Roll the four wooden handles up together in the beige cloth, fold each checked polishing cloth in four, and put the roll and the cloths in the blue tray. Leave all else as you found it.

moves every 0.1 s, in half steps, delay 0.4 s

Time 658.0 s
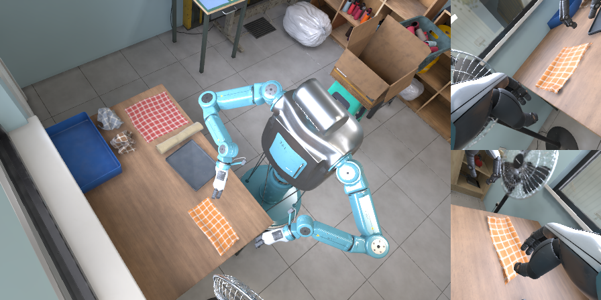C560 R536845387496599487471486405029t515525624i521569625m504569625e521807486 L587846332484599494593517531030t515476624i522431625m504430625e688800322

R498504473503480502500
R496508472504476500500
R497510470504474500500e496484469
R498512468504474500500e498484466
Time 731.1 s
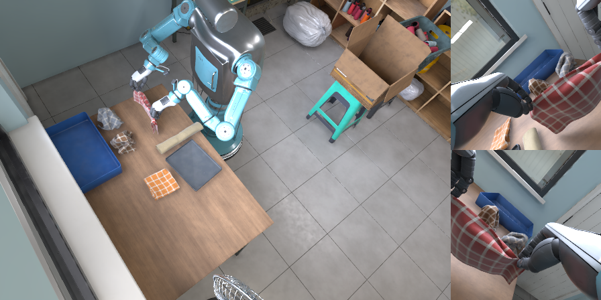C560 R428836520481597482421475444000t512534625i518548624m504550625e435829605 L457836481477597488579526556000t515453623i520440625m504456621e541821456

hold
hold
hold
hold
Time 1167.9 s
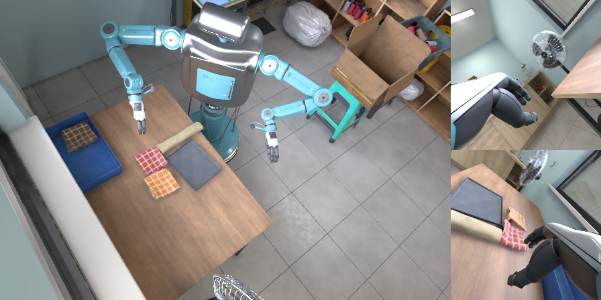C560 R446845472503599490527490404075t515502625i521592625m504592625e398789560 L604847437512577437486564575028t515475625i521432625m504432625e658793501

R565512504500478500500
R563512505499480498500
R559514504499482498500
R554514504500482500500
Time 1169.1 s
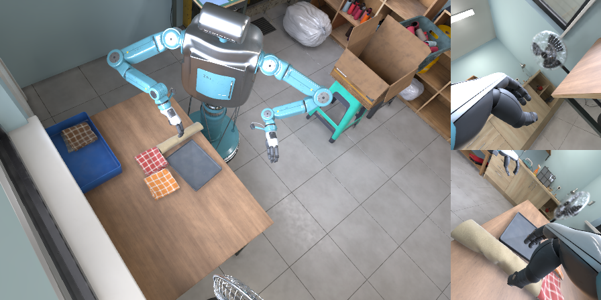C560 R483853474507599492564490424075t515502625i521592625m504592625e407811541 L604847437512577437486564575028t515475625i521432625m504432625e658793500

R501508497t500503500i500494500m500495500
R502516495
R504522494t500503500i500494500m500495500
R504524494t500503500i500496500m500495500
R504528494t500503500
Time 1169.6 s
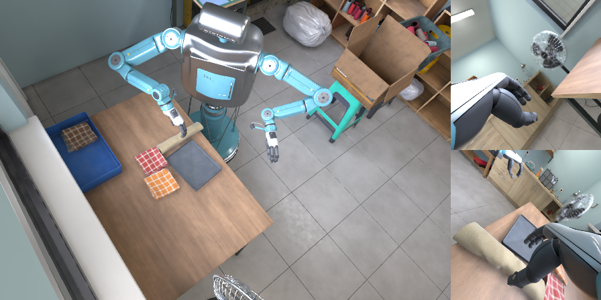C560 R484853475507599492564490424075t515502625i521592625m504592625e408812540 L604847437512577437486564575028t515475625i521432625m504432625e658793501

R504532492t500503500m500498500
R502534495t500503500
R501532497t500499500i500499500
R502530499t500504500i500496500m500498500
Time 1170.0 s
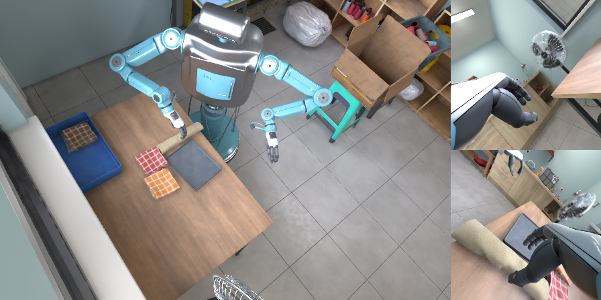C560 R485858473507599492565490424064t515505625i521585625m504585625e409815540 L604847437512577437486564575028t515475625i521432625m504432625e658793501

R502528499t500501500i500500501m500499500
R501524497t500503500i500499500m500499500
R499520498t500501500i500502500m500501500
hold
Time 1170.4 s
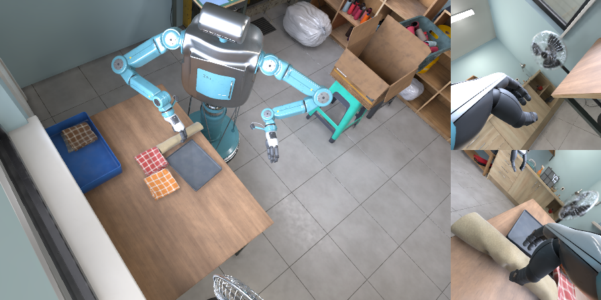C560 R486865472507599492564490424061t515507625i521583625m504584625e411818540 L604847437512577437486564575028t515475625i521432625m504432625e658793501

hold
R500500500
hold
Rt500502500i500497500m500497500
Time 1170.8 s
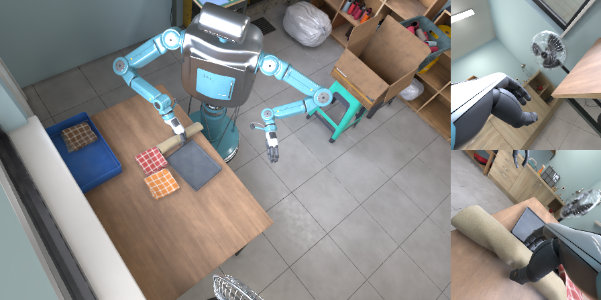C560 R486870472507599492564490424058t515510625i521583625m504583625e412820541 L604847437512577437486564575028t515475625i521432625m504432625e658793501

Rt500504500i500495500m500495500
Rm500495500
Rt500504500i500495500m500495500
Rt500504500i500495500m500495500
Rt500504500i500495500m500495500
Rt500504500i500494500m500495500
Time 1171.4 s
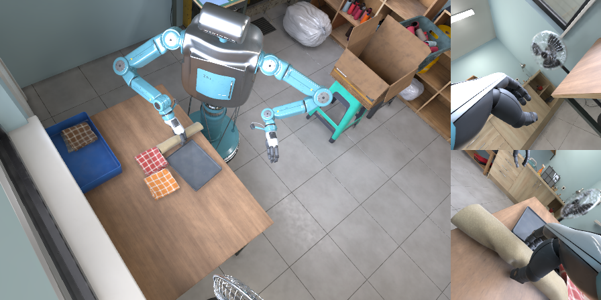C560 R486870472507599492564490424051t515513625i521579626m504580625e412820541 L604847437512577437486564575028t515475625i521432625m504432625e658793501

Rt500505500i500495500m500495500
Rt500505500i500494500m500495500
Rt500505500i500494500m500495500
Rt500506500i500494500m500495500
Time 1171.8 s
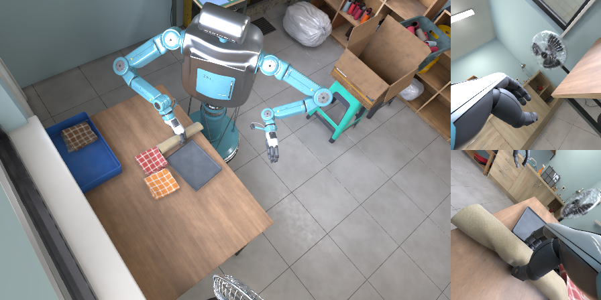C560 R486870472507599492564490424041t515517625i521573626m504573625e412820541 L604847437512577437486564575028t515475625i521432625m504432625e658793501

Rt500506500i500494500m500495500
Rt500504499i500493499m500494499
Rt500503499i500497499m500494499
Rm500494499
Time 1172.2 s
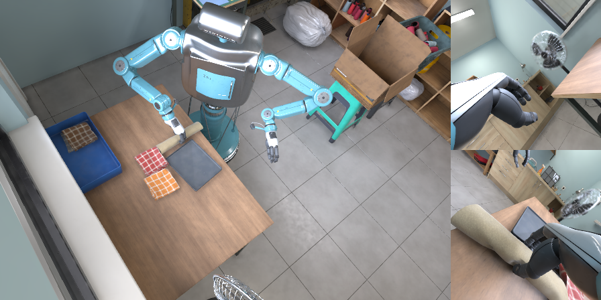C560 R486870472507599492564490424032t515521625i521568626m504568626e412820541 L604847437512577437486564575028t515475625i521432625m504432625e658793501

Rm500494499
Ri500498499m500498499
Rt501514497i500493498m500496498
Rt502523495i499487496m500493497
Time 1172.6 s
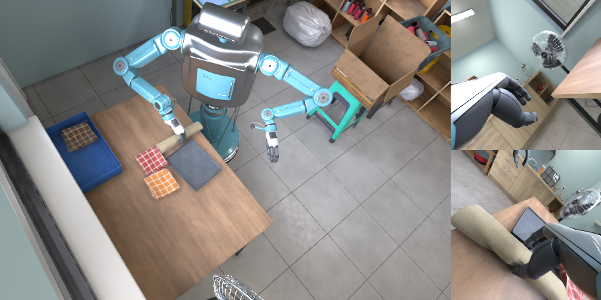C560 R486870472507599492564489424031t515519625i521566626m504565626e412820541 L604847437512577437486564575028t515475625i521432625m504432625e658793501

Rt502529492i499483495m500491496
hold
hold
R502502499m501491497
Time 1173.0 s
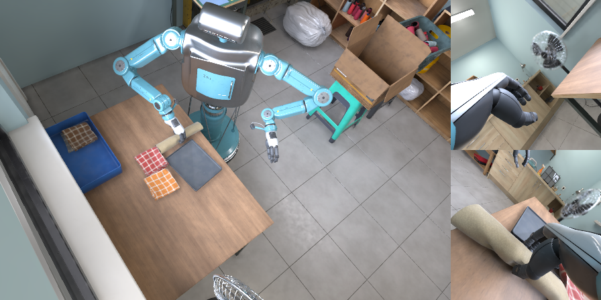C560 R486870472507599492564489424030t515520625i521565625m504565626e412820541 L604847437512577437486564575028t515475625i521432625m504432625e658793501

hold
hold
Rm500490497
hold
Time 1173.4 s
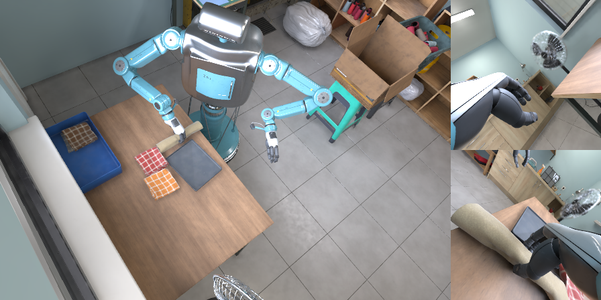C560 R486870472507599492564489424028t515521624i521564625m504564625e412820541 L604847437512577437486564575028t515475625i521432625m504432625e658793501

R500504500i499484495
hold
Ri499483494
Rt503527492m501490496
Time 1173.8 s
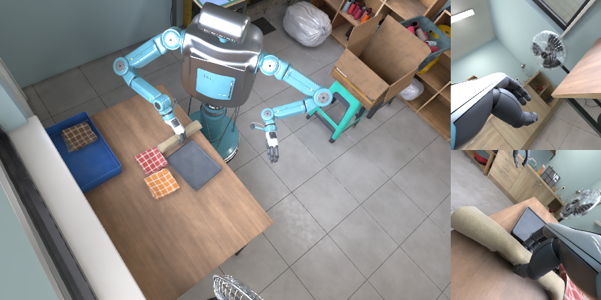C560 R486870472507599492564489424028t514521624i521564625m504565626e412820541 L604847437512577437486564575028t515475625i521432625m504432625e658793501

hold
hold
hold
hold
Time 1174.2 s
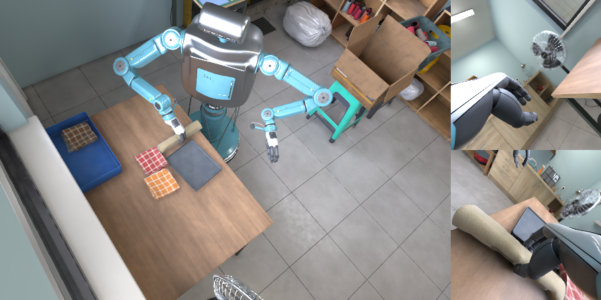C560 R486870472507599492564489424028t514521624i521564626m504564626e412820541 L604847437512577437486564575028t515475625i521432625m504432625e658793501

hold
hold
hold
hold
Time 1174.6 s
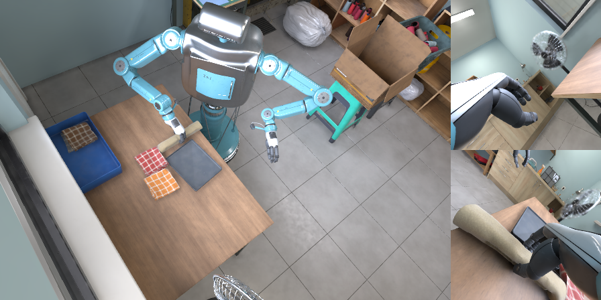C560 R486870472507599492564489424027t514522624i521564626m504564626e412820541 L604847437512577437486564575028t515475625i521432625m504432625e658793501

hold
hold
hold
hold
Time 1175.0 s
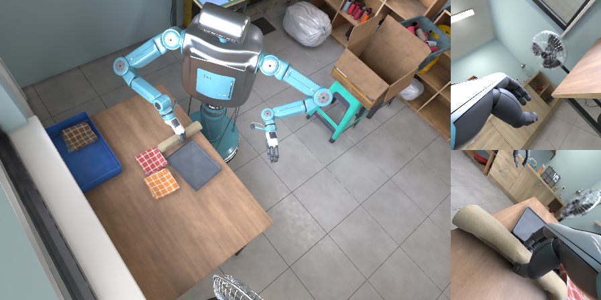C560 R486870472507599492564489424027t514522624i521564626m504564626e412820541 L604847437512577437486564575028t515475625i521432625m504432625e658793501

hold
hold
R500494500
R500486500
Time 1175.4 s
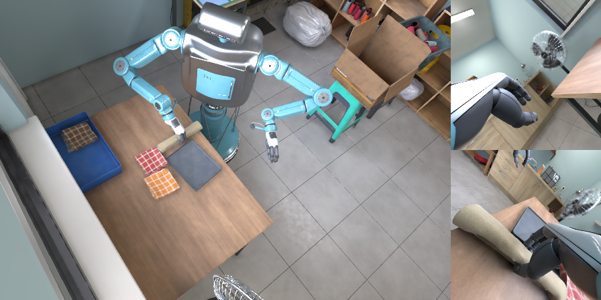C560 R486870472507599492564489424027t515522624i521564626m504564626e412820541 L604847437512577437486564575028t515475625i521432625m504432625e658793501

R500478500
R500472500
R500468500
R500466500502500499500
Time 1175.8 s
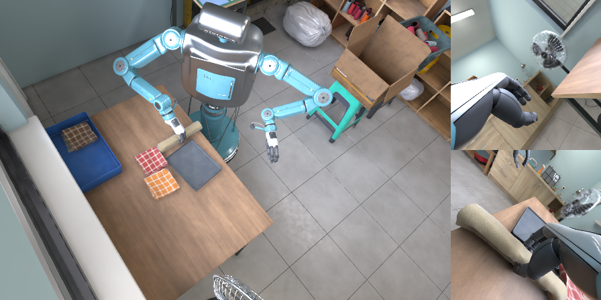C560 R486869472507599492564490424027t515522624i521564626m504564626e412819540 L604847437512577437486564575028t515475625i521432625m504432625e658793500

R499466498
R497466499
R495466498500502500500
R493468498
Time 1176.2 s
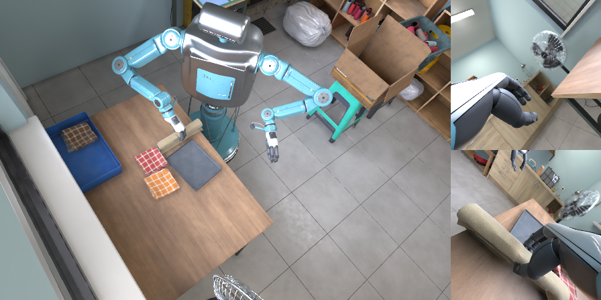C560 R486863472507599492564490424027t515522624i521564625m504564626e411817539 L604847437512577437486564575028t515475625i521432625m504432625e658793501

R492470496500502500500
R492474496
R492476496500502500500
R492480496
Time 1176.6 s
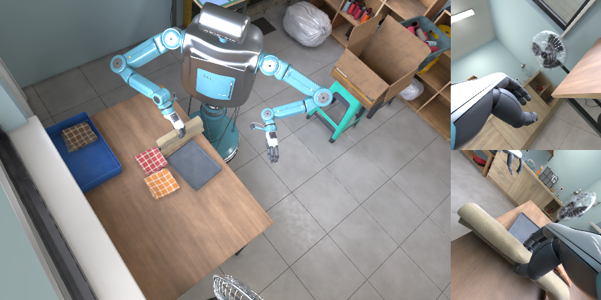C560 R485856472507599492564490424027t515522624i521564625m504564626e409815538 L604847437512577437486564575028t515475625i521432625m504432625e658793501

R496490499
hold
hold
hold
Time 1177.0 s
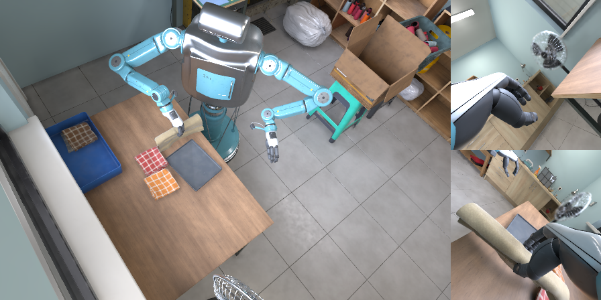C560 R484851471507599492563490423027t515522624i521564625m504564626e408812538 L604847437512577437486564575028t515475625i521432625m504432625e658793501

hold
hold
R500498500
hold
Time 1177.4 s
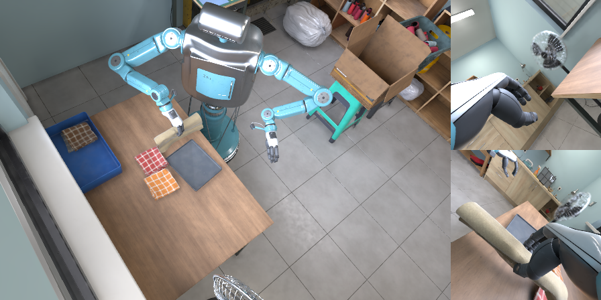C560 R483851471507599492563490423027t515522624i521564625m504564626e408812538 L604847437512577437486564575028t515475625i521432625m504432625e658793501

hold
hold
hold
hold
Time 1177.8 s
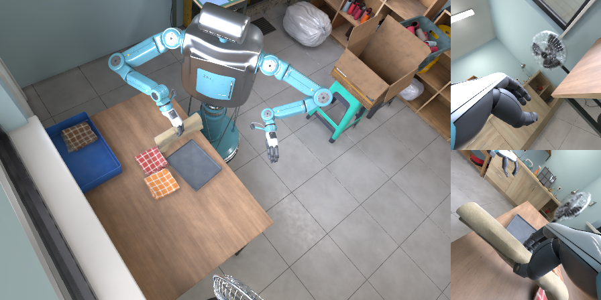C560 R483850471507599492563490423027t515522624i521564625m504564626e408812538 L604847437512577437486564575028t515475625i521432625m504432625e658793501

hold
hold
hold
hold
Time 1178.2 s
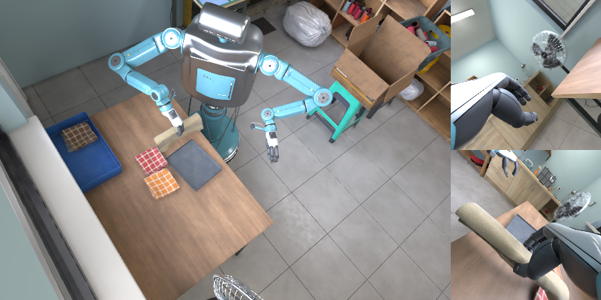C560 R483850471507599492563490423027t515522624i521564625m504564626e408812538 L604847437512577437486564575028t515475625i521432625m504432625e658793501

hold
hold
hold
hold
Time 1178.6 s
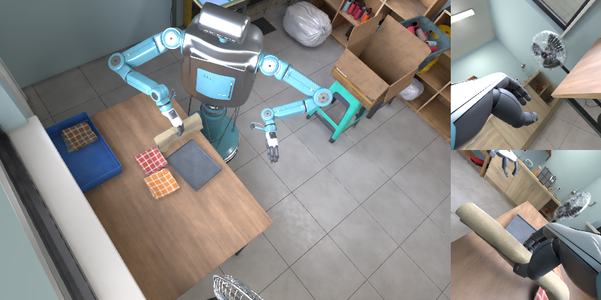C560 R483850471507599492563490423027t515522624i521564625m504564626e408812538 L604847437512577437486564575028t515475625i521432625m504432625e658793501

hold
hold
hold
hold
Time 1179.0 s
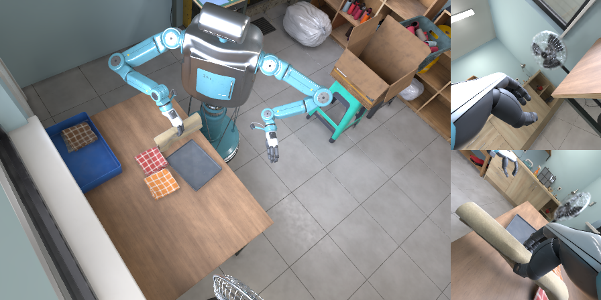C560 R483850471507599492563490423027t515522624i521564625m504564626e408812538 L604847437512577437486564575028t515475625i521432625m504432625e658793501

hold
hold
hold
hold
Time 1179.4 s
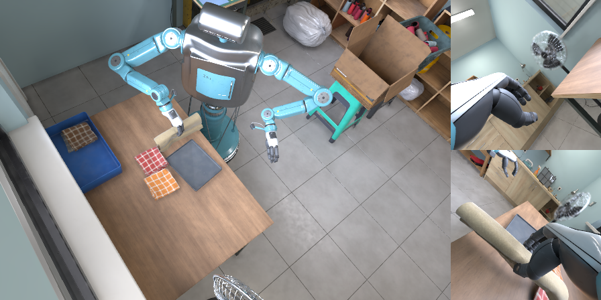C560 R483850471507599492563490423027t515522624i521564625m504564626e408812538 L604847437512577437486564575028t515475625i521432625m504432625e658793501

hold
hold
hold
hold
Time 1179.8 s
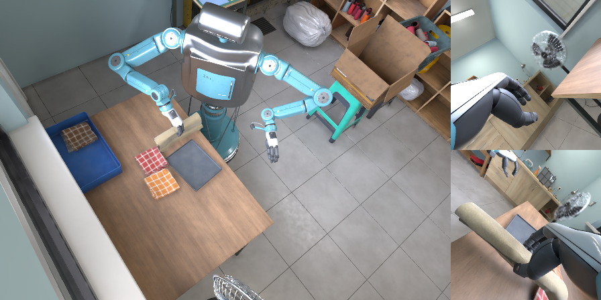C560 R483850471507599492563490423027t515522624i521564625m504564626e408812538 L604847437512577437486564575028t515475625i521432625m504432625e658793501

hold
hold
hold
hold
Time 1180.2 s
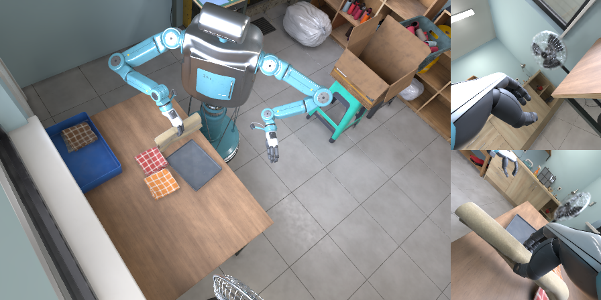C560 R483850471507599492563490423027t515522624i521564625m504564626e408812538 L604847437512577437486564575028t515475625i521432625m504432625e658793501

hold
hold
hold
hold
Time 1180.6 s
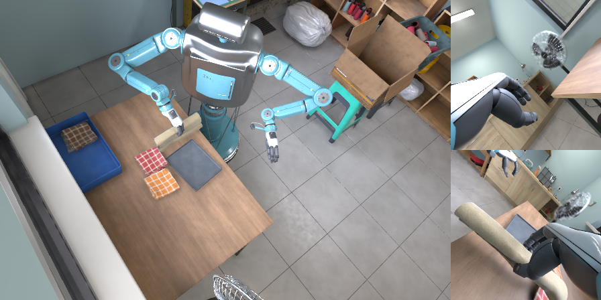C560 R483850471507599492563490423027t515522624i521564625m504564626e408812538 L604847437512577437486564575028t515475625i521432625m504432625e658793501

hold
hold
hold
hold
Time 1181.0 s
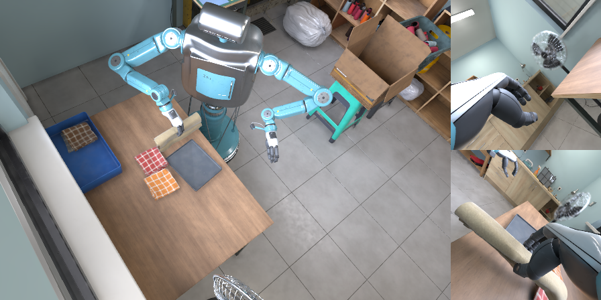C560 R483850471507599492563490423027t515522624i521564625m504564626e408812538 L604847437512577437486564575028t515475625i521432625m504432625e658793501

hold
hold
hold
hold
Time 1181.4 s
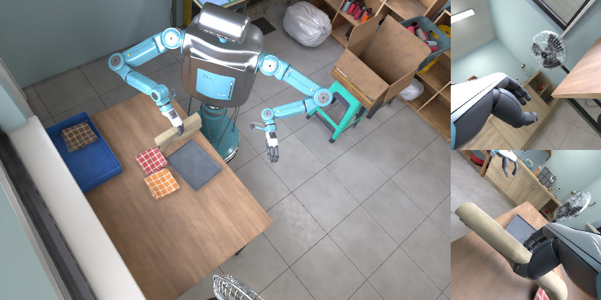C560 R483850471507599492563490423027t515522624i521564625m504564626e408812538 L604847437512577437486564575028t515475625i521432625m504432625e658793501

hold
hold
hold
hold
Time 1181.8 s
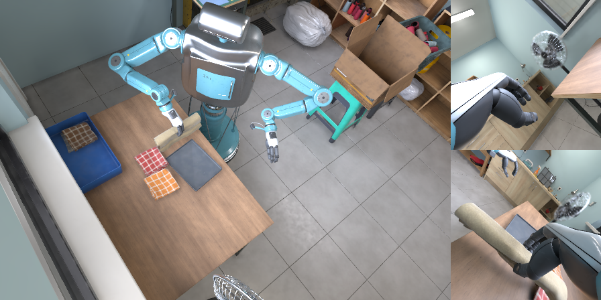C560 R483850471507599492563490423027t515522624i521564625m504564626e408812538 L604847437512577437486564575028t515475625i521432625m504432625e658793501

hold
hold
hold
hold
